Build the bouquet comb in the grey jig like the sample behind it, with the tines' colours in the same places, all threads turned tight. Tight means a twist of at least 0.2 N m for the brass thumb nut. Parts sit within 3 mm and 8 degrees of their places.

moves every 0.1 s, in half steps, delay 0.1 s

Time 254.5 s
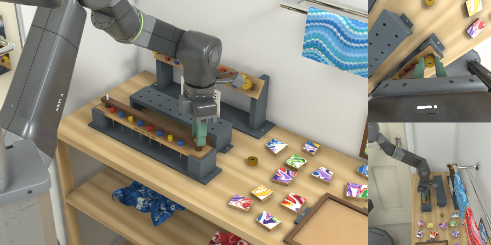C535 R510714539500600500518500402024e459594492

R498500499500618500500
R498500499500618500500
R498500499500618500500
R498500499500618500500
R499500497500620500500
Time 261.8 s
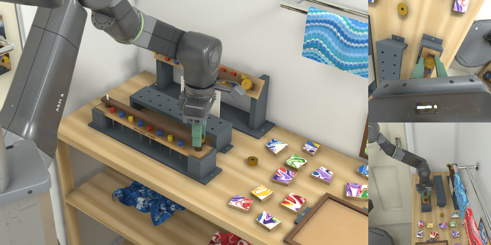C535 R510715539500600500463500407026e459595492

R498500499500618500500
R498500499500618500500
R498500499500618500500
R498500499500608500500
R498500499500590500500
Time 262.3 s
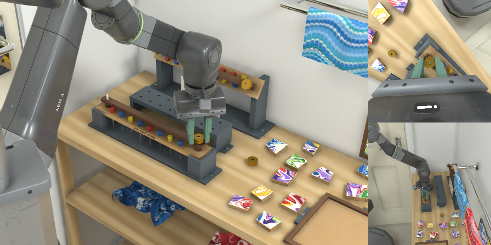C535 R510715539500600500400500491026e459595492

R500500500500560500500
R500500500500528500500
hold
hold
R499500497500498500510
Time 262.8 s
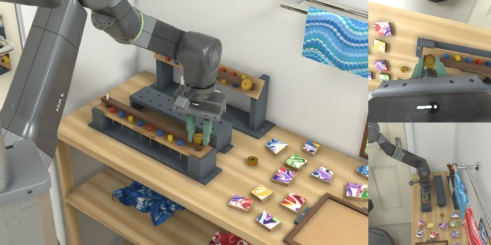C535 R510715539500600500407500538026e459595492

R499500497500498500508
R499500497500500500500
hold
hold
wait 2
R498498499
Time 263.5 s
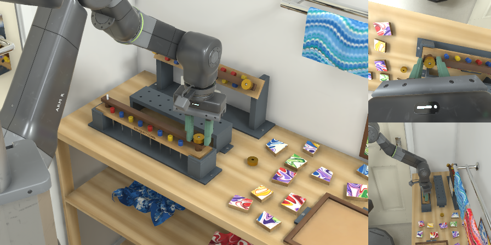C535 R510715539500600500407500537034e459595492

R498498499500496500500
R498498499500474500500
R500498500500448500500
R500498500500422500500
R499498497500404500500
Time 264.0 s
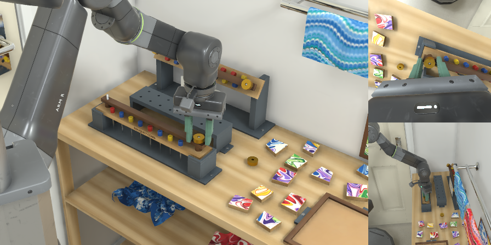C535 R510715539500600500402500518034e459595492

R499498497500396500500
R498498499500396500500
R498498499500396500500
R498498499500396500500
R499498497500396500500
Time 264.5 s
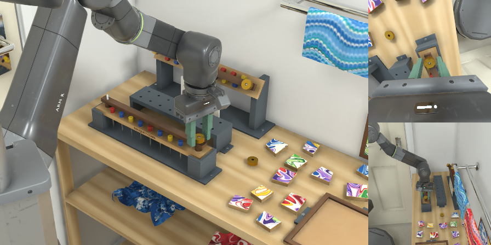C535 R510715539500600500427500431034e459595492

R499500497500394500500
R501500498500394500500
R500498500500396500500
R498498499500396500500
R498498499500396500500
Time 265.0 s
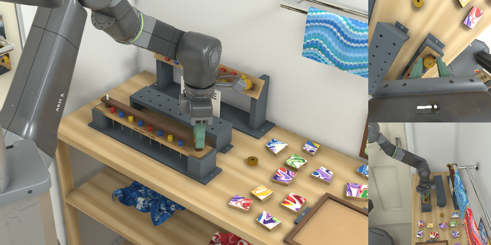C535 R510715539500600500517500401034e459595492

R498498499500396500500
R499498497500398500500
R499500497500412500500
R498500499500432500466
R498498499500462500500
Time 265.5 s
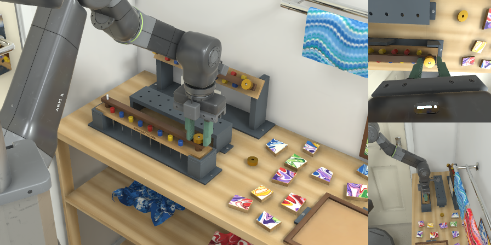C535 R510715539500600500589500455034e459594492

hold
hold
hold
hold
R501500498500504500500
R501500498500526500500
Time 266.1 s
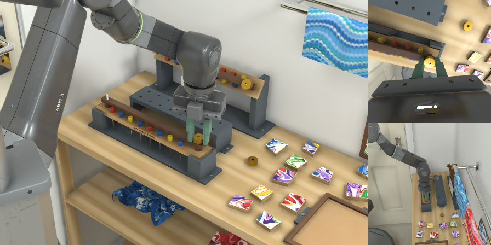C535 R510715539500600500596500470026e459594492

R498500499500552500500
R498500499500576500500
R498500499500592500500
R499500497500600500500
R499500497500600500500
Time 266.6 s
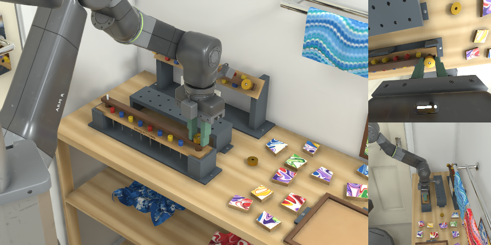C535 R510715539500600500567500426026e459595492

R499500497500600500500
R498500499500600500500
R498500499500592500500
R499500497500580500500
R499500497500570500500
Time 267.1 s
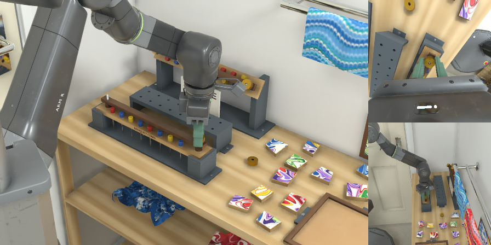C535 R510715539500600500482500402026e459595492

R499500497500566500500
R498500499500564500500
R498500499500562500500
R500498500500562500500
R501498498501562498500
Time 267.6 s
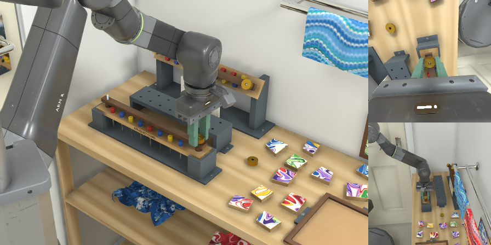C535 R510715539500600500428500431025e459595492

R499498497501562498500
R498498499500562500500
R498498499500564500500
R498498499500564500500
R499498497500554500500
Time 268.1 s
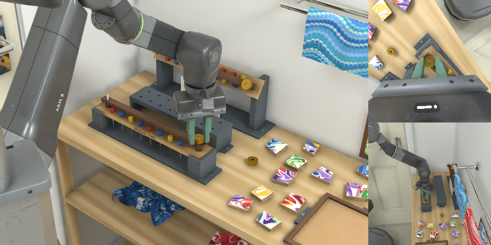C535 R510715539500600500402500480024e459595492

R499498497500542500500
R499498497500526500500
hold
hold
R498498499500502500510
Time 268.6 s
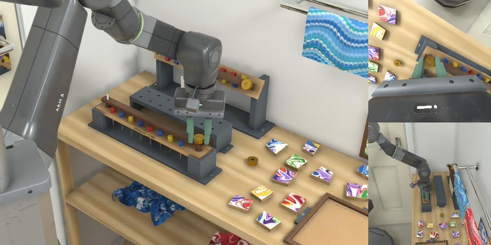C535 R510715539500600500401500511026e459595492

R498498499500502500508
hold
hold
R498496499
R499484497
R504470500501496498500
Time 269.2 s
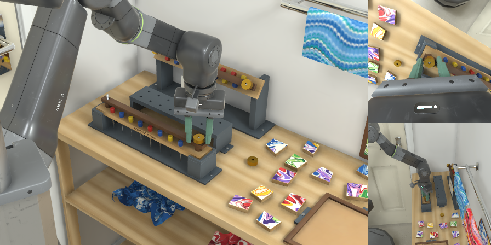C535 R510714539500600500401500512034e459595492

R530462505501476498500
R560464512500456500506
R577482516499440502500
R578502514500430500500
R574516515500426500500
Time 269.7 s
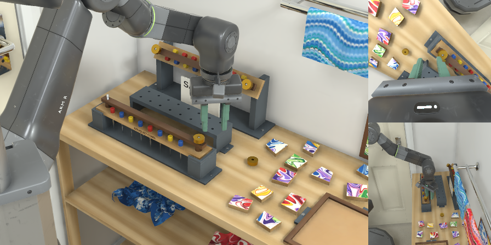C535 R521707541500600500402500482034e463596491

R570524513500426500500
R566538512500426500500
R558552511501428498500
R541570509503436499500
R524578505500450500500
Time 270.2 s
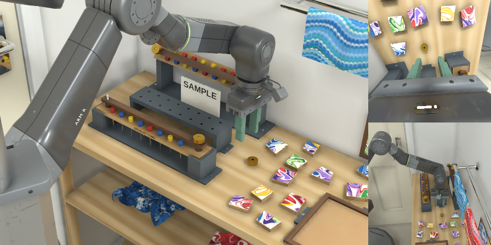C535 R540716545500600500435500424040e476610498

R510564502500472500500
R503540499
R499516497
R498504499501500498500
R498498499
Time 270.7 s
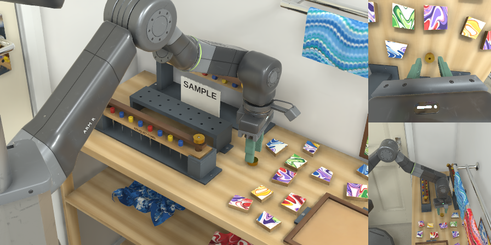C535 R544730546500600500455500411040e481619502

hold
hold
hold
R499510497
R501524498
R501528498
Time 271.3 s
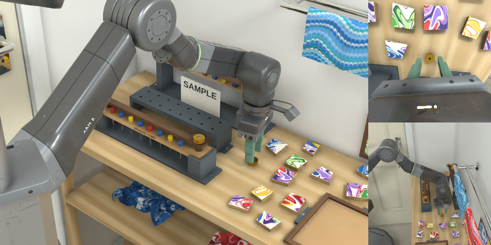C535 R544731546500600500455500411040e481619502

R498524499
hold
R498502499
hold
R499500497500500500460
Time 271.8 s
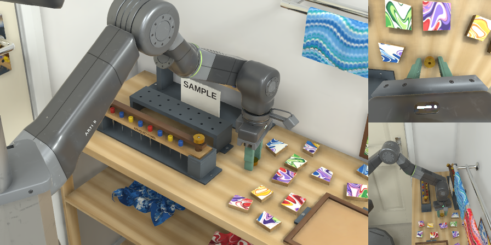C535 R544736546500600500455500411040e483622503

hold
hold
hold
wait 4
R500480500
R497458501500496500500
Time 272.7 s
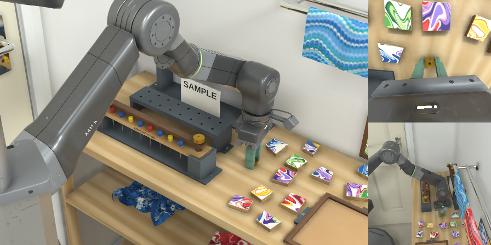C535 R544736546500600500455500411026e483622503

R485432505500476500500
R469416510500452500500
R451420518500434500500
R438436524500422500500
R433452526499418502500
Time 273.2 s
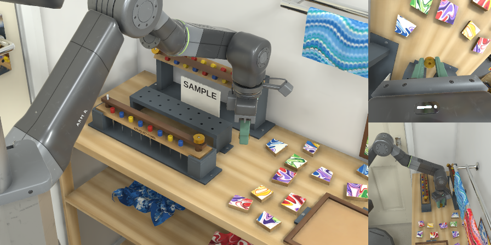C535 R536718549501600500493500400026e475611500

R433462526499418502500
R435470525500418500500
R436474523500416500500
R438476522500416500500
R441480521500418500500
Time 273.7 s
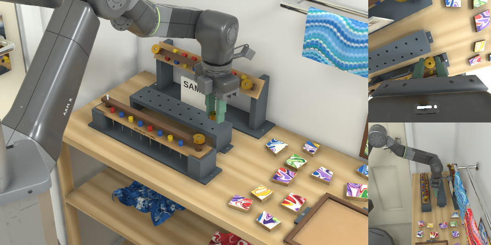C535 R519709556500600500566500425026e463603500

R441482521500418500500
R441484521500418500500
R440484523500418500500
R442484523500418500500
R443486521499418502500
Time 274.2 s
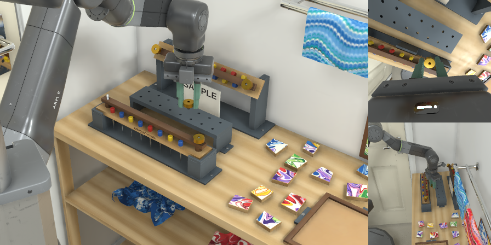C535 R503705562501600500600499492026e454598500

R442488519499418502500
R441488521500418500500
R440488523500416500500
R440490523500416500500
R438492524502418501500
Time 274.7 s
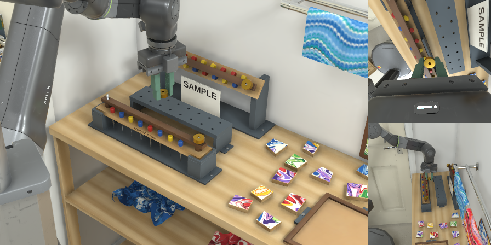C535 R487702569500600499576500565026e445596501

R436492523502418501500
R433490524500418500500
R428492527500418500500
R424494527500418500500
R419498529500418500500
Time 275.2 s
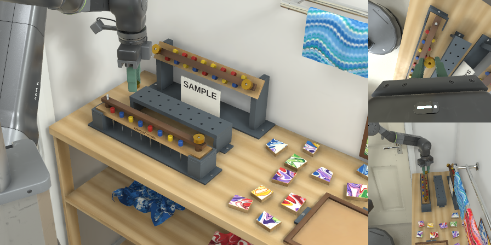C535 R469700576500600500509500600026e436595503

R415502532502422501500
R428508527501440503500
R449512517499460502500
R473512509500478500500
R489510502
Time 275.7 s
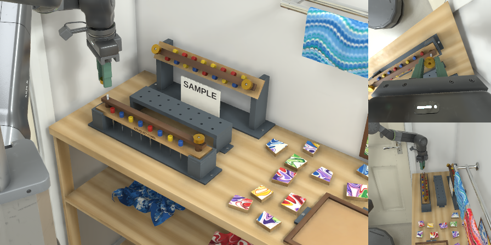C535 R451703584500600499455500589026e428597507

R497506497502498501500
hold
R501498498
hold
hold
hold
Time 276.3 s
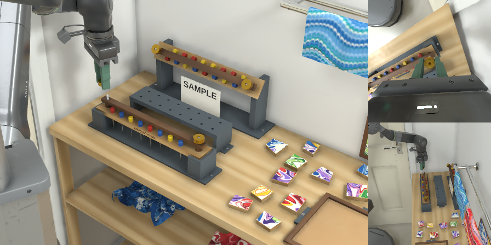C535 R450704584500600500453500588026e427598507

R500496496
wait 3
R506514500498500499500
R511530504498498499500
R509532504
R503524499
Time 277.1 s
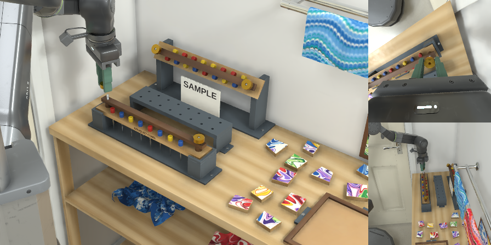C535 R452707584500600499452501588026e428600509

R499518497
R499514497
R499506497
hold
hold
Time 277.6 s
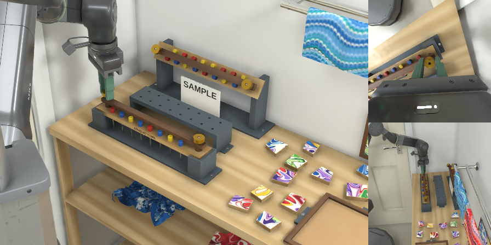C535 R452712584500600499452501588026e428602511

R499504497
R499510497500506500500
R498508499500528500500
R500500500501556498500
R500500500501582498500
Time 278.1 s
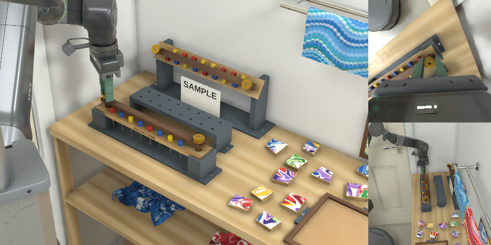C535 R452714584500600499465501594026e428603512

R499500497500602500500
R499500497500610500500
R499500497500612500500
R499500497500612500500
R499500497500612500500
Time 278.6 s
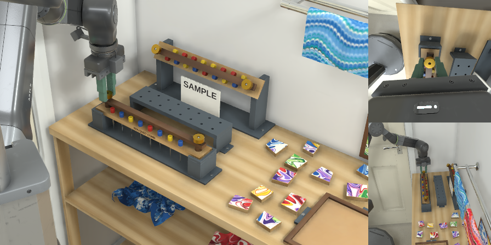C535 R452714585500600499557501582026e428603512

R499500497500612500500
R499500497500612500500
R499500497500612500500
R499500497501610498500
R499500497501610498500
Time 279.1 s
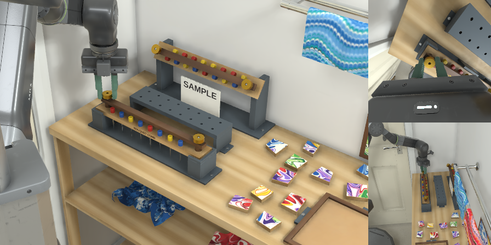C535 R452714585499600500600501491026e428603512

R499500497500612500500
R501500498500612500500
R501500498500612500500
R499500497500612500500
R499500497500612500500
